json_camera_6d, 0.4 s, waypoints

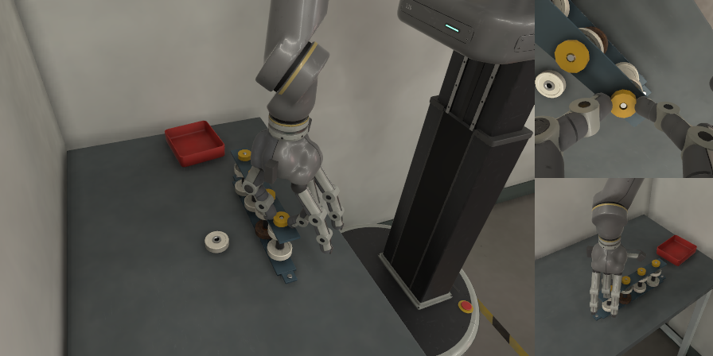R 26 64 723, -2 77 64, 90 29 -32, 22, tips 0 -24 175, 30 94 176, 0 21 177, -30 95 176. Base. Camera 629, 2 -77 -63
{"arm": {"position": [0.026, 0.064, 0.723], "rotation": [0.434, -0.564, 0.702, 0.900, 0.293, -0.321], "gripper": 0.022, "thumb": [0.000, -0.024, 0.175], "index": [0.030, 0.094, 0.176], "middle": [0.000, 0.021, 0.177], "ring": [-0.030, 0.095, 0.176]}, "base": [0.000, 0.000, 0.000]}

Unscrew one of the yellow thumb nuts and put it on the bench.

{"arm": {"position": [0.027, 0.064, 0.723], "rotation": [-0.420, -0.585, 0.694, 0.907, -0.248, 0.340], "gripper": 0.007, "thumb": [0.000, -0.013, 0.172], "index": [0.030, 0.094, 0.176], "middle": [0.000, 0.005, 0.171], "ring": [-0.030, 0.095, 0.176]}, "base": [0.000, 0.000, 0.001]}
